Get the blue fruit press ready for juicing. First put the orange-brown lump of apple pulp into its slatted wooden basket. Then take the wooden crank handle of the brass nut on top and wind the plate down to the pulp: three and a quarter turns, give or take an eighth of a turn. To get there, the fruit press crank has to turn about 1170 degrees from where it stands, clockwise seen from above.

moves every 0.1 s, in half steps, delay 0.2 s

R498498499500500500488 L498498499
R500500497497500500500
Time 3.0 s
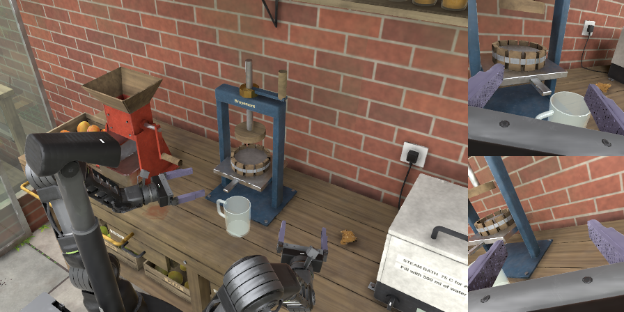C536 R542739486517507598598511482110e501667377 L458740546591507542541511409110e371668472

R500502494494498500500
R501506490489496501500
R503510484480496501500
R504514483473498503500
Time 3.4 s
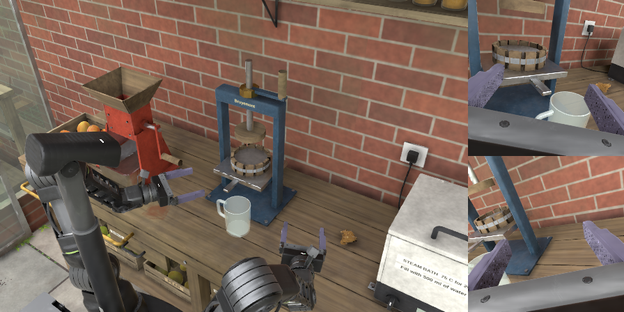C536 R542740486516510598598511483098e500667376 L458739546591507542541510409110e371668472

R507518482468500504500
R512522486466502502500
R516524490466506502500
R520526499468512504500
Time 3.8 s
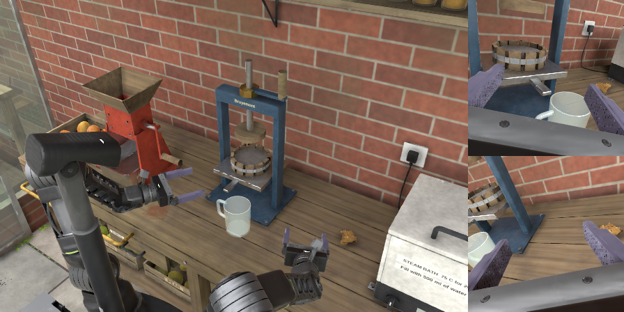C536 R544744482514531594598509482098e495668368 L457739546591507542541511409110e371668472

R522526506470516504500
R524526512475522505500
R525528519478526504500
R526526525480528504500
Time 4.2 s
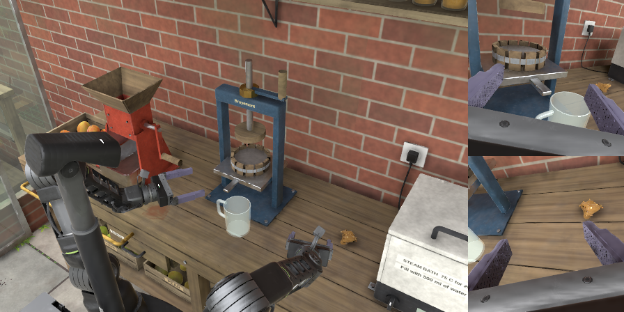C536 R549750483522552582595506471098e494668368 L457739546591507542541511409110e371668472

R525524527485530505500
R523522531489532504500
R526520534492534501500
R527520536494534500500
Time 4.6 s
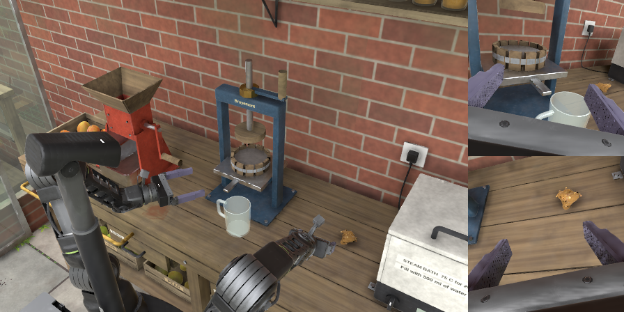C536 R554756489536564568586505450098e498666377 L458739546591507542541511409110e371668472

R524520537495536503500e514504578
R523518538496536502500
R521516537497534500500
R522518535498534499500
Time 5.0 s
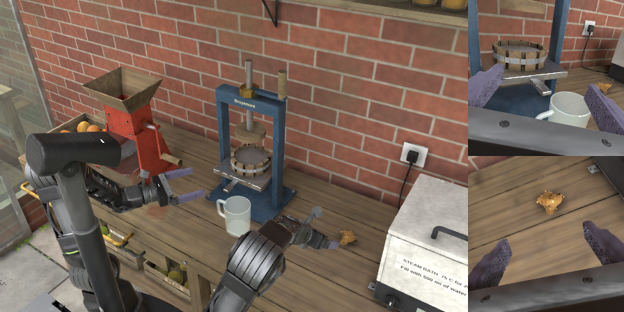C536 R560760497551568553570503429098e502667392 L458739546591507542541511409110e371668472

R523516538498534499500
R521516540498534499500
R521516540500534497500
R520516538501534496500
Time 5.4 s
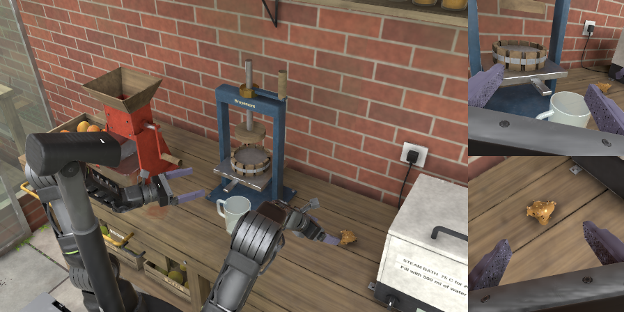C536 R565765506563568536549501413098e504670411 L457739546591507542541510409110e371668472

R518516537501534496500
R518514537500534497500
R520514538500534497500
R517514536501532496500
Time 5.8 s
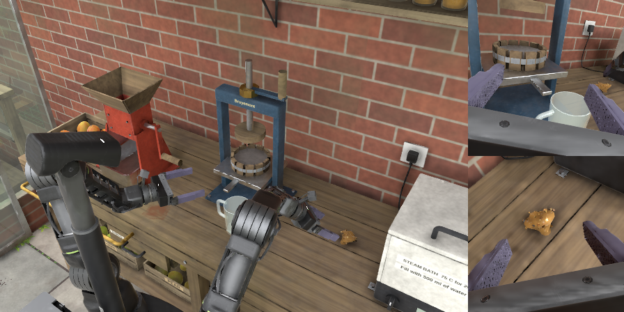C536 R570769515572567518524500403098e503679429 L457739546591507542541510409110e371668472

R515512532501526496500
R512506523501520496500
R507504514500512497500
R503500505500506497500
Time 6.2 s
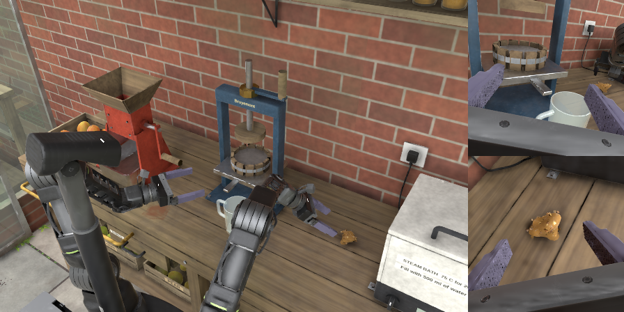C536 R574772523576565501501500400098e502692445 L457740546591507542541510409110e371668472

hold
hold
hold
hold
hold
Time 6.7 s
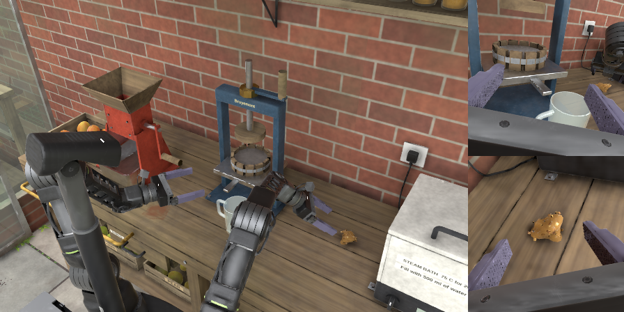C536 R574772524577564497497500400098e502697450 L457739546591507542541510409110e371668472

R500498497
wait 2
R508506497
R518518497502498501500
R531532498502494501500
R539542497500492500500
R542544497500494500500
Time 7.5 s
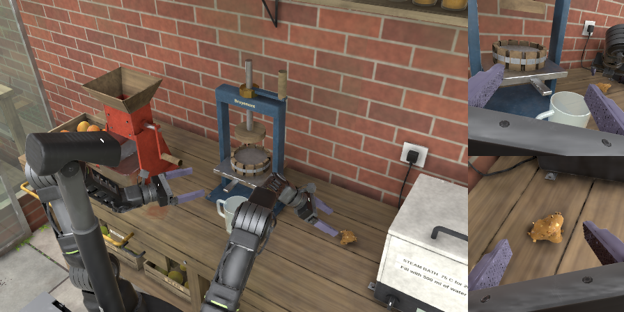C536 R576774524576565498498500400098e503698450 L457739546591507542541510409110e371668472

R541542498500496500500
R535536499500496500500
R531530498
R528526498
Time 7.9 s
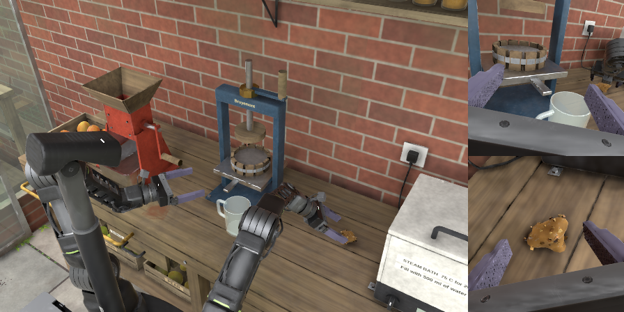C536 R585784524576565501502499400098e507704451 L457739546591507542541510409110e371668472

R525526498
R518516500
R510510498
R504502498
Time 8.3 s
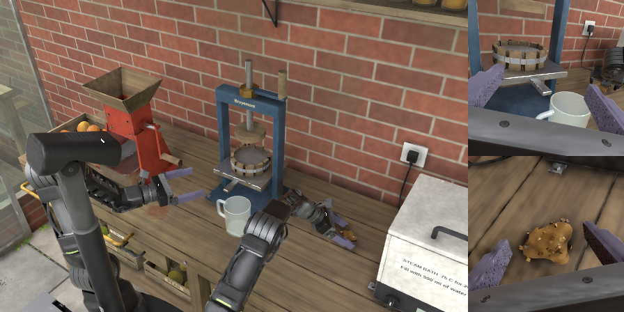C536 R591791524576565502503499400098e510710452 L457739546591507542541510409110e371668472

hold
hold
R500498497500500500497
hold
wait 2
